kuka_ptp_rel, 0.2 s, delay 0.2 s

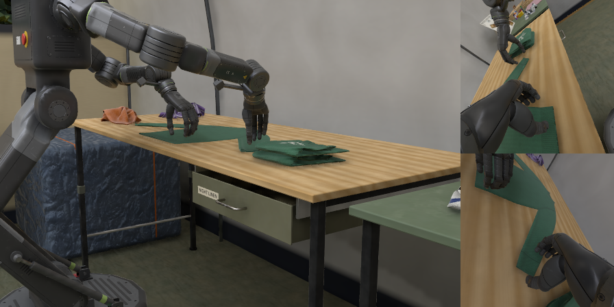R joints 39 65 -50 79 103 -53 -56, 468 -401 821, 0 0 -100, 63 78 0, 55, tips 15 12 124, 21 82 126, 4 82 125, -12 83 122, -27 84 109. L joints 55 11 -83 96 46 -57 15, 362 -138 820, 0 0 -100, -35 94 0, 50, tips 15 -14 125, 21 -80 125, 4 -80 125, -12 -80 122, -27 -82 109. Torso joints 322. Base. Camera -466 -1696 1062, 54 82 -18, 83 -55 0

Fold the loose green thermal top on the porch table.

R: PTP_REL {A1 -0.23, A2 -0.24, A3 0.02, A4 -0.40, A5 0.06, A6 0.16, A7 -0.40}
R: GRIP(54.4)
L: PTP_REL {A1 -0.30, A2 0.00, A3 -0.14, A4 -0.27, A5 -0.25, A6 0.34, A7 -0.12}
L: GRIP(49.6)
